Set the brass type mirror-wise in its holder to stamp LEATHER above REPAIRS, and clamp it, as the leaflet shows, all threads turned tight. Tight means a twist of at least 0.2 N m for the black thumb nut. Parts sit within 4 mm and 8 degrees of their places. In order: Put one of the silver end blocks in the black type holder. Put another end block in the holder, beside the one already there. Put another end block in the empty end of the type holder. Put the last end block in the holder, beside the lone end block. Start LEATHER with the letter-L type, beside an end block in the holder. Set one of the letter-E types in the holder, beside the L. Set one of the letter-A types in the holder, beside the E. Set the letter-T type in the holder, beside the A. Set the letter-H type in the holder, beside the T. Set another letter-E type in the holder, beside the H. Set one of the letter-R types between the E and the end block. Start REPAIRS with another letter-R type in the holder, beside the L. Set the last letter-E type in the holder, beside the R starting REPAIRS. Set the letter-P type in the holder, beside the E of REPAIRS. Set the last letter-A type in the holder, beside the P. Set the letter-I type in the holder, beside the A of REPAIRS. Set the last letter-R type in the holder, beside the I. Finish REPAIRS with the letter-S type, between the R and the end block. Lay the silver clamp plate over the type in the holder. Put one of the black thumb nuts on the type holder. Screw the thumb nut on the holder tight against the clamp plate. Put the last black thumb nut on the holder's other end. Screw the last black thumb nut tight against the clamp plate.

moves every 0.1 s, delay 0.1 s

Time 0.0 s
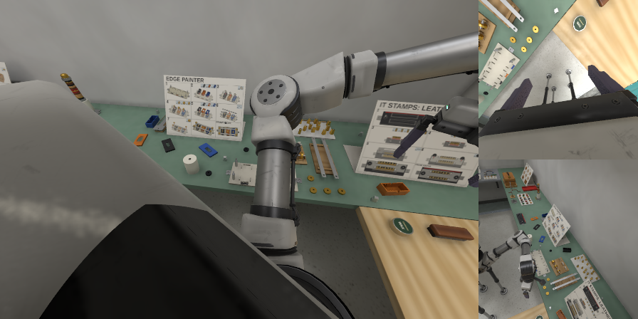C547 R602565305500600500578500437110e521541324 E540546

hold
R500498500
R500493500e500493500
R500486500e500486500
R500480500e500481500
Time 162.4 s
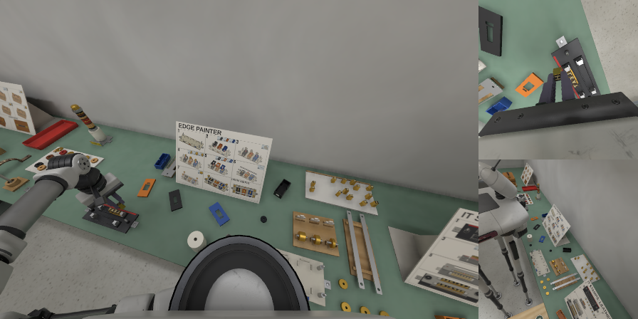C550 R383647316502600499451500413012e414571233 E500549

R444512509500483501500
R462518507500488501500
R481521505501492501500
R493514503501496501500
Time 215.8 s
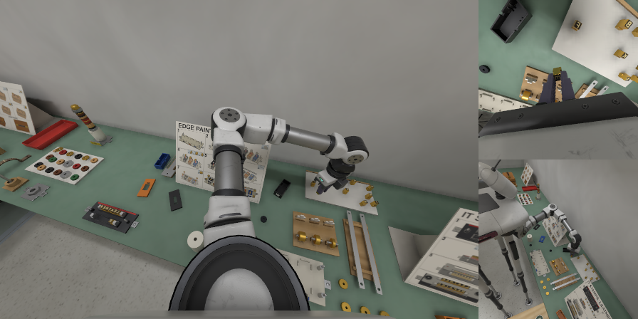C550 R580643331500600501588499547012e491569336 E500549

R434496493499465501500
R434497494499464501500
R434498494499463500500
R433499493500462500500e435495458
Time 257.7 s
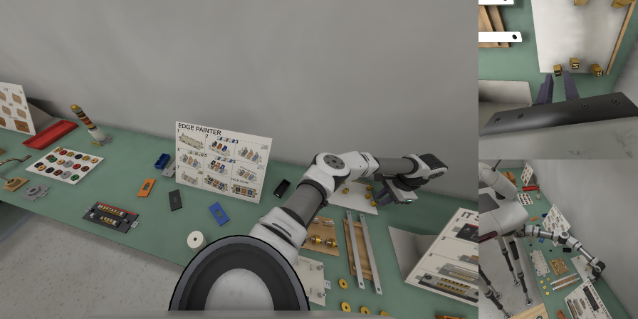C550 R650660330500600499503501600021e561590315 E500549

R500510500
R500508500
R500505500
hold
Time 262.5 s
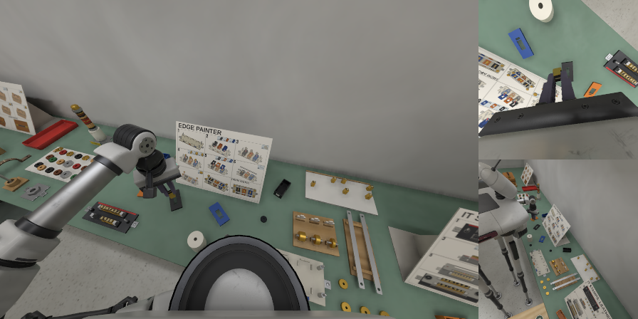C550 R441622315501600500415501448012e414573231 E500549

R437508497500482501500
R437510497500482501500
R437511497500483501500e501507494
R437513497500483501500e500508499
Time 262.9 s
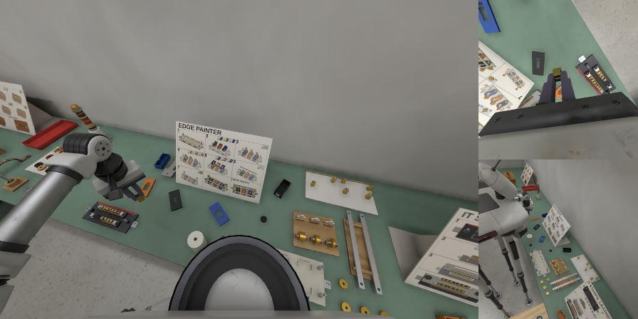C550 R413626313501600500432500427012e416575224 E500549

R437514498500484501500e498510506
R438515499500485501500e497509511
R439518498500486501500e497506514
R440522498501487501500
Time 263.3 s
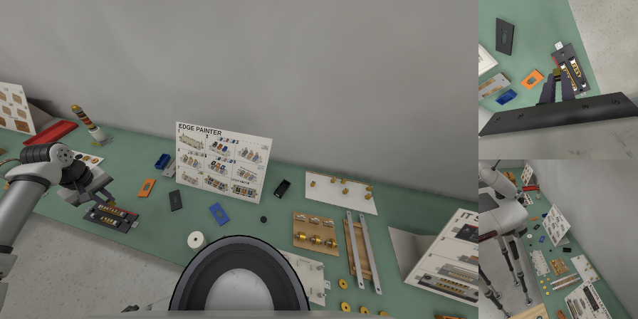C550 R385633310501600500452500412012e415579226 E500549

R442525499501488501500
R452533500500489500500
R464540500500490501500
R481540501500492501500
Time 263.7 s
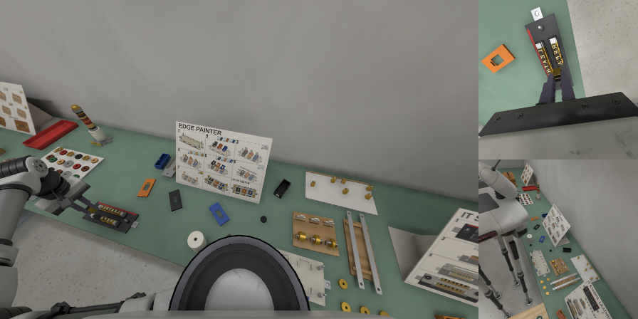C550 R362645309501600500468500405012e414583234 E500549

R495533502500495501500
R501519503
hold
hold
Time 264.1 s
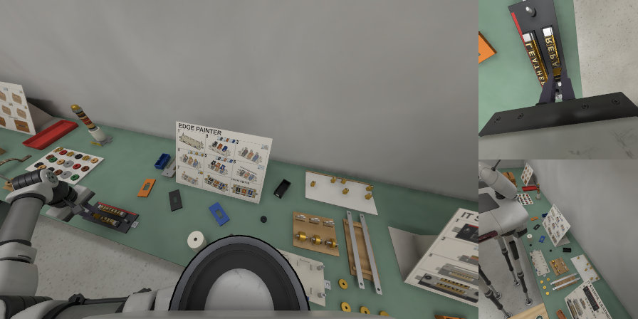C550 R359656309500600500474500403012e414590238 E500549

R500500501
hold
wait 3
R501507500
R502515501
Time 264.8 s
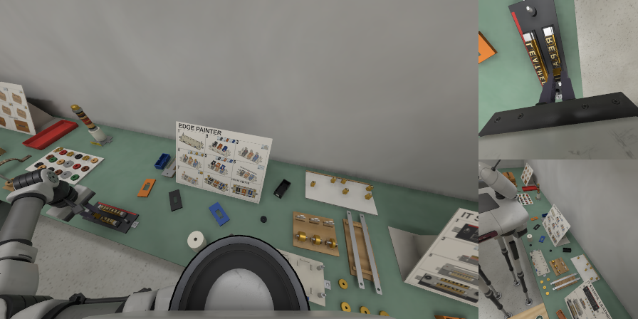C550 R359656309500600500474500403012e414590238 E500549

R501516501
R500512500
R500508500
R500506500
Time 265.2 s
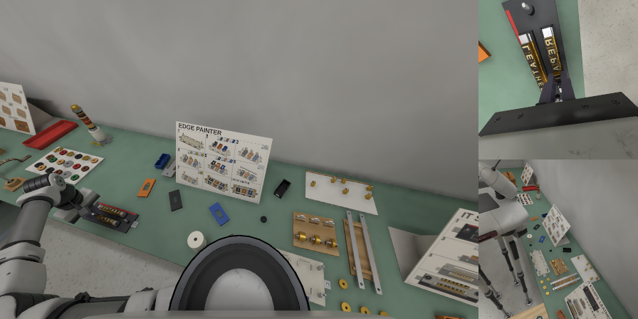C550 R359662309500600500474500403012e414593238 E500549

R500505500
R501504500
R502502499
R503501499
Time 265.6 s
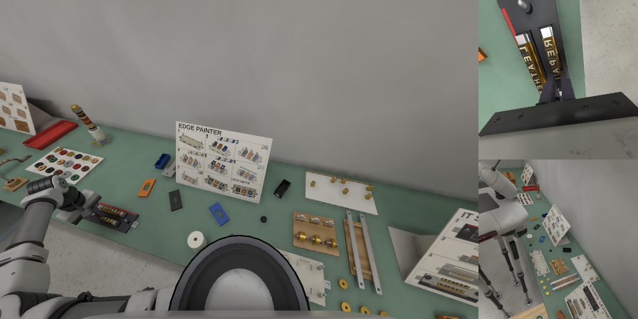C550 R360665309500600500474500403012e414594239 E500549

R502502499
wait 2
R502503500500500499510
R502503500500500499509
hold
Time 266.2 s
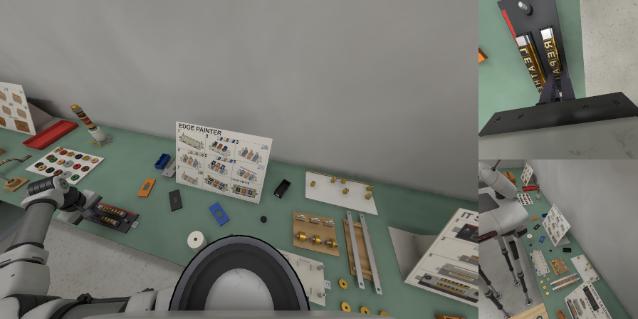C550 R360665309500600501474501403012e414594238 E500549

hold
hold
hold
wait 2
R502482500500502500500
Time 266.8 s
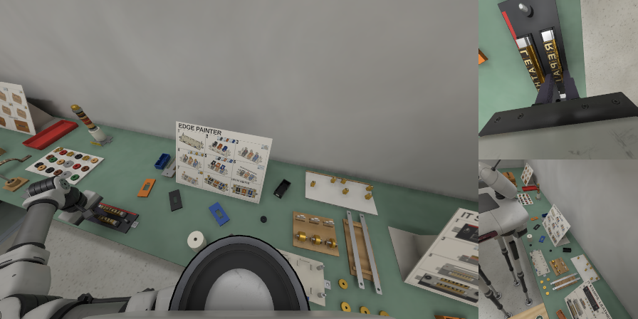C550 R360666309500600500474501403021e414594238 E500549

R508466500500506500500
R527464501500511500500
R548471503500516500500
R559479504500520500500
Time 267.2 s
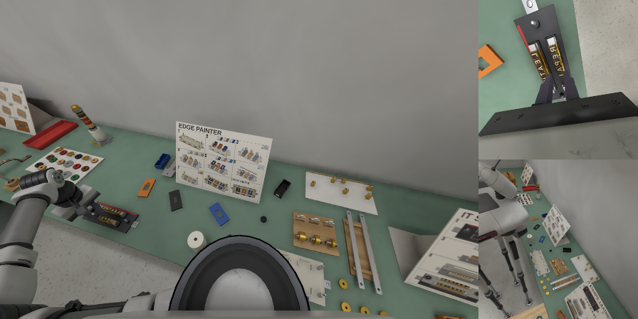C550 R366655309500600500466500406021e414589234 E500549

R563485504500522500500
R564487504500524500500
R564487503499525499500e502496491
R563486503499527499500
